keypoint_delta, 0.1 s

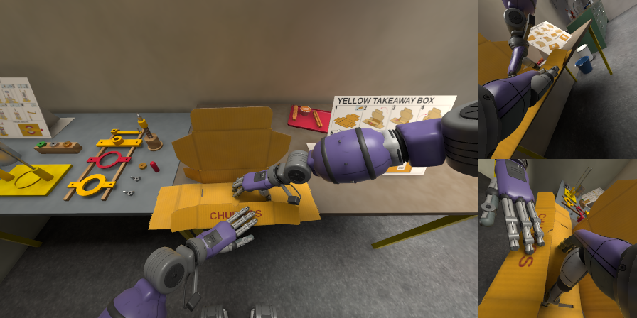R 45 525 267, -4 100 3, -98 -4 19, 96, tips 13 -15 121, 21 106 124, 4 107 126, -13 107 121. L -22 559 133, 23 95 22, -75 31 -58, 29, tips 55 -104 74, 26 -143 97, 5 -153 102, -18 -148 93. Base. Head -1 50. Camera 1320, 0 76 65, 100 0 0

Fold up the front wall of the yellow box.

R503514496495499495504501495t507507502i500500500m502490502r500500500 L502512505492500487486510484t501500500i500500500m499501502r502528524 B500500500
